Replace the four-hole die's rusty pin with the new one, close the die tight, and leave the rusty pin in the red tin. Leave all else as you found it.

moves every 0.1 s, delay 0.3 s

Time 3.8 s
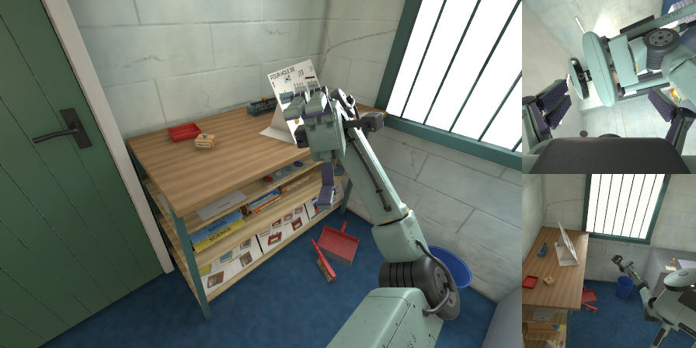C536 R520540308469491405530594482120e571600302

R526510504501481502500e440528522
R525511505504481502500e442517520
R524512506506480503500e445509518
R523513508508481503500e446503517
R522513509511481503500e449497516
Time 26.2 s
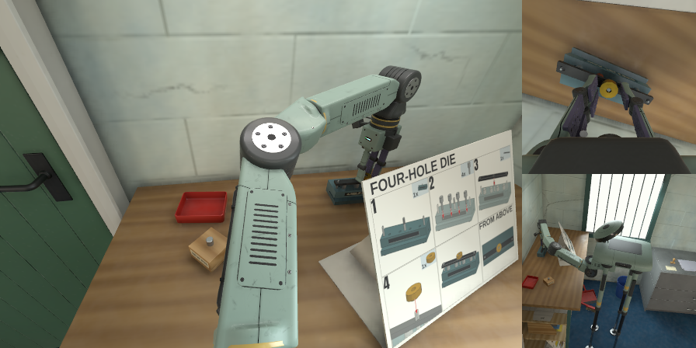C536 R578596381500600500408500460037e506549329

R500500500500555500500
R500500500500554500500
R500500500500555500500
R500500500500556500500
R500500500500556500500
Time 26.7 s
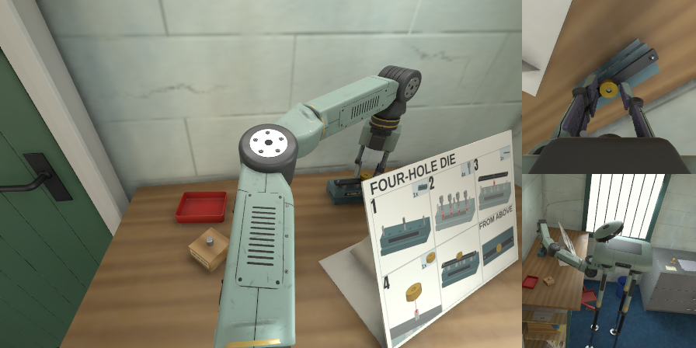C536 R578596381500600500418500558037e506552330

R500500500500555500500
R500500500500555500500
R500501500500554500500
R500500500500555500500
R500500500500554500500
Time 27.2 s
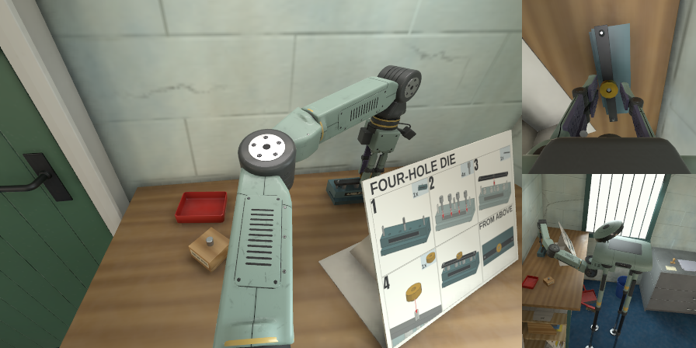C536 R578596381500600500510500600037e506555331

R501500500500554500500
R501500500500553500500
R500500500500548500463
R499500500500532500500
R500500500500510500500
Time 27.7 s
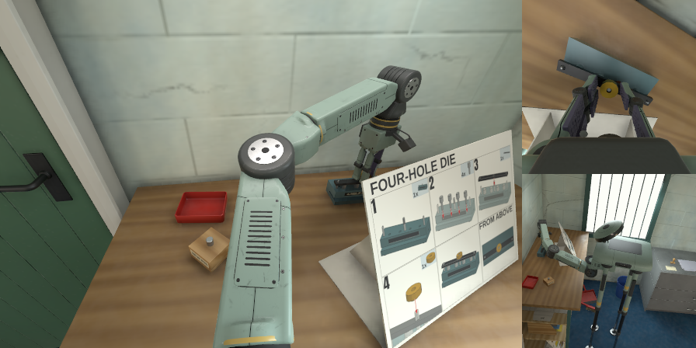C536 R578596381500600500590500544037e506557332

R500500500500482500500
R500500500500457500500
R500500500500446500500
R500500500500444500500
R500500500499444500500
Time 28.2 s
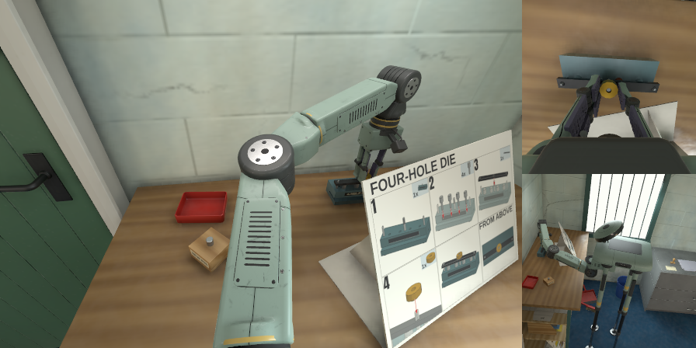C536 R578596381500600500596500527028e506558332

R500500500499444500500
R500500499500445500500
R500500500500445500500
R500500500500445500500
R500500500500445500500
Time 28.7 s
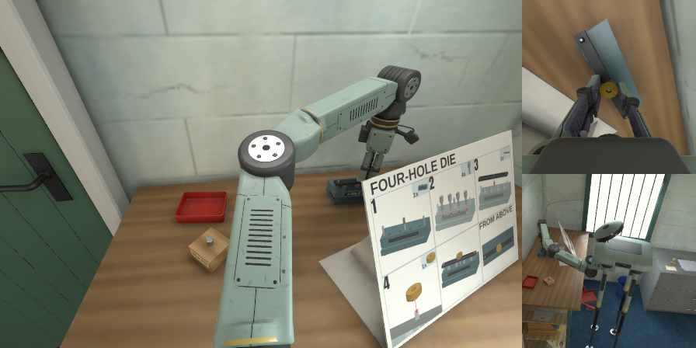C536 R578596381500600500525500597028e506556331

R500500500500444500500
R500500500500445500500
R500500500500444500500
R500500500500444500500
R500500500500444500500
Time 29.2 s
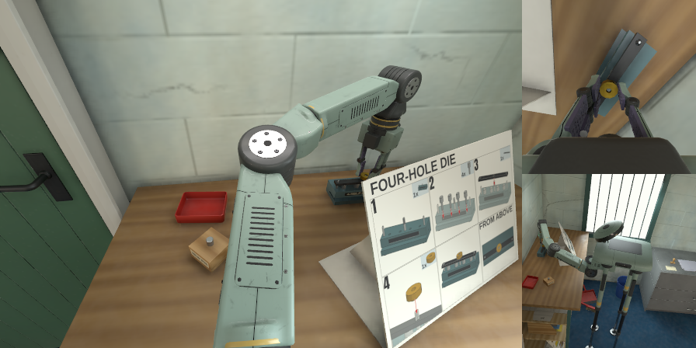C536 R578596381500600500429500571028e505553331

R500500500500445500500
R500500500500444500500
R500500500500445500500
R500500500500445500500
R500500500500446500500
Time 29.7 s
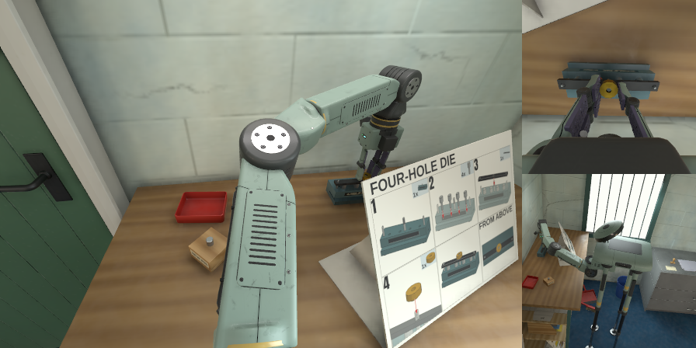C536 R578596381500600500403500475028e505550329

R500500500500445500500e500497499
R500500500500444500500
R500500500500445500500
R500500500500448500500
R500500500500469500500
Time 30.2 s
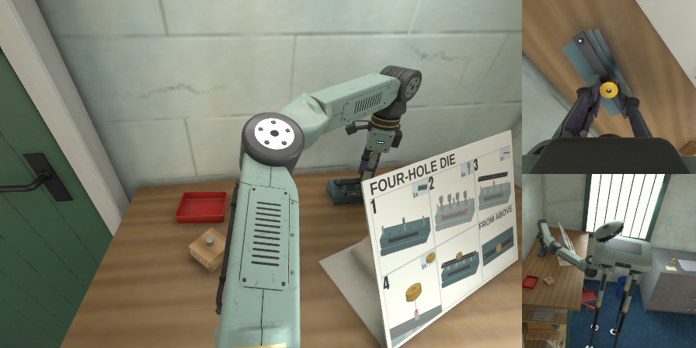C536 R578596381500600500472500404028e506547328

R500500500500489500500
hold
hold
R499500500500503500510
R499500500500508500509
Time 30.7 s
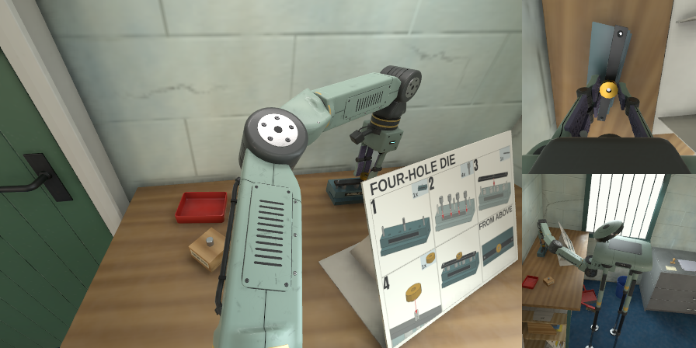C536 R578596381500600500532500405028e506545327

R500500500500524500500
R501500500500541500500
R500500500500550500500
R500501500500553500500
R500500500500554500500
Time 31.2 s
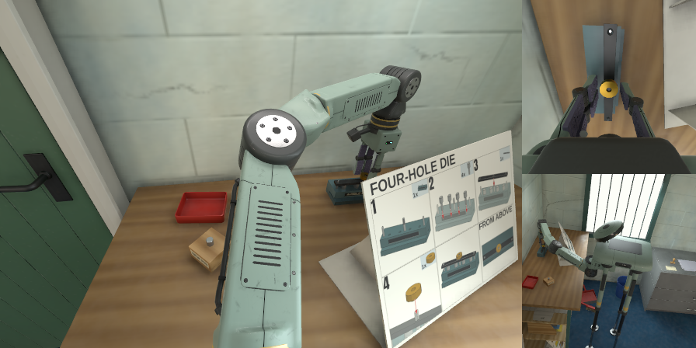C536 R578596381500600500506500400037e506545327

R500500500500555500500
R500500500500555500500
R500500500500554500500
R500500500500554500500
R500500500500554500500
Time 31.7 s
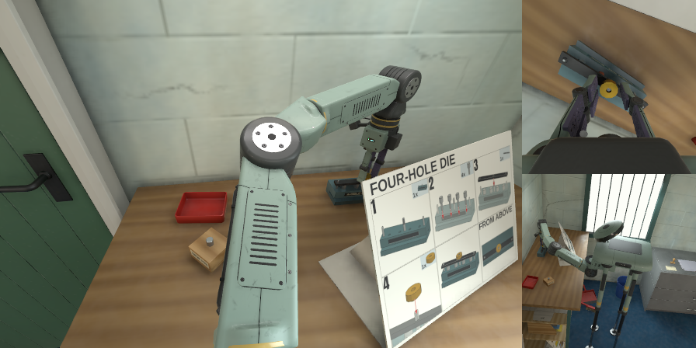C536 R578596381500600500418500443037e506549329

R500500500500555500500
R500500500500555500500
R500501500500554500500
R500500500500556500500
R500500500500555500500
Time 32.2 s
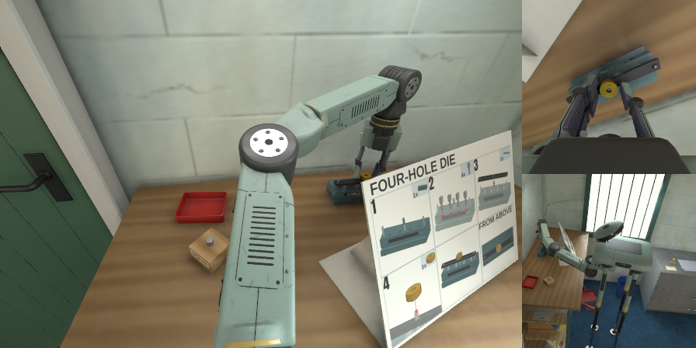C536 R578596381500600500409500541037e506552330

R500500500500555500500
R500500500500554500500
R500500500500554500500
R500500500500554500500
R500500500500555500500
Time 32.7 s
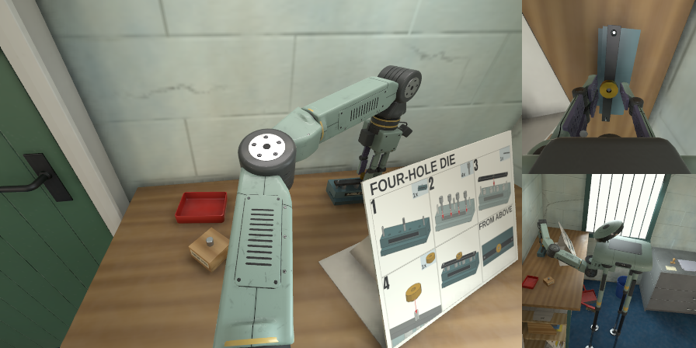C536 R578596381500600500490500599037e506555331

R501501500500556500500
R501501500500556500500
R500500500500554500500
R499499500500548500463
R500500500500532500500
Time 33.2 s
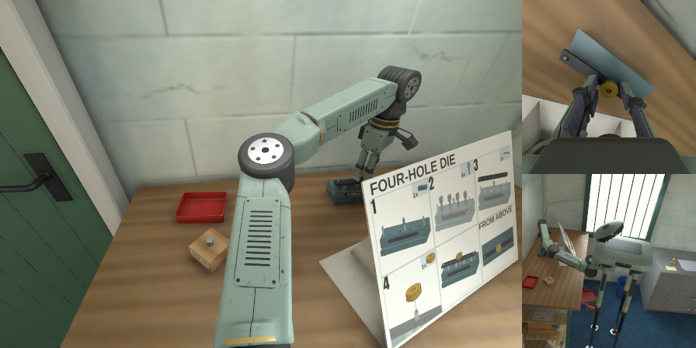C536 R578596381500600500580500560037e506557332

R500500500500510500500
R500500500500481500500
R500500500500457500500
R500500500500447500500
R500500500499445500500
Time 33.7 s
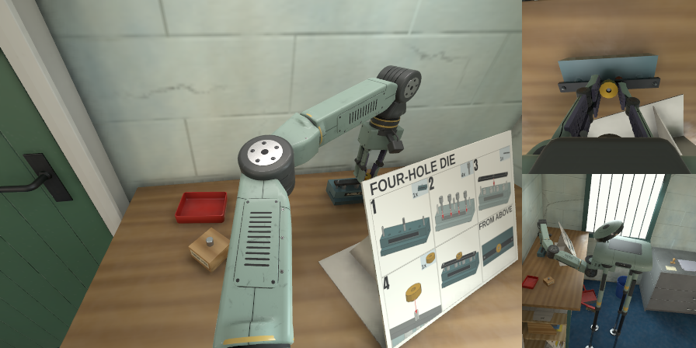C536 R578596381500600500599500511028e506558332

R500500500499446500500
R500500500500445500500
R500500500500445500500
R500500500500445500500
R500500500500445500500
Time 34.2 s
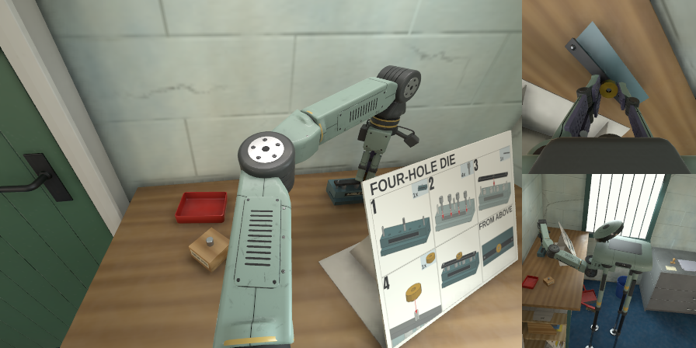C536 R578596381500600500545500589028e506556332

R500500500500445500500
R500500500500445500500
R500500500500446500500
R500500500500446500500
R500500500500446500500
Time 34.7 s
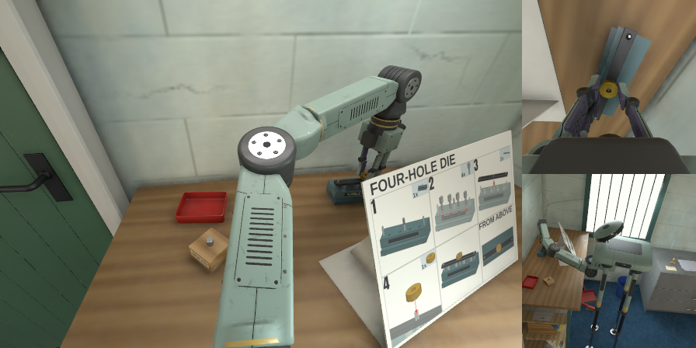C536 R578596381500600500445500584028e505554331

R500500500500444500500
R500500500500444500500
R500500500500445500500
R500500500500446500500
R500500500500444500500
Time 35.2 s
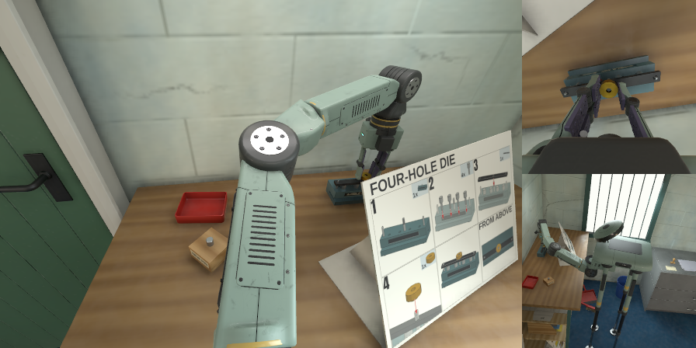C536 R578596381500600500400500495028e505551330

R500500500500445500500e501497498
R500500500500444500500
R500500500500445500500
R500500500500445500500
R500500500500449500500
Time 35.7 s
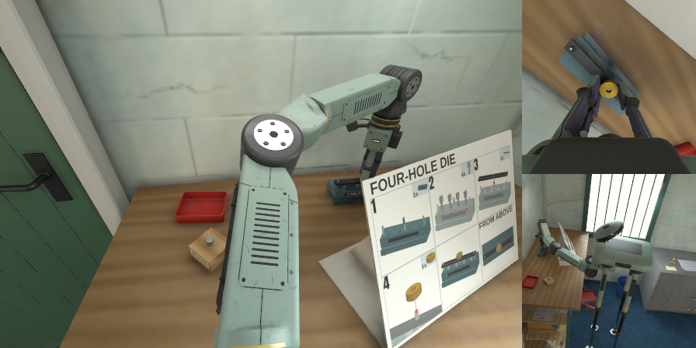C536 R578595381500600500453500412028e506547328

R500500500500468500500
R500500500500489500500
hold
hold
R500500500500502500510
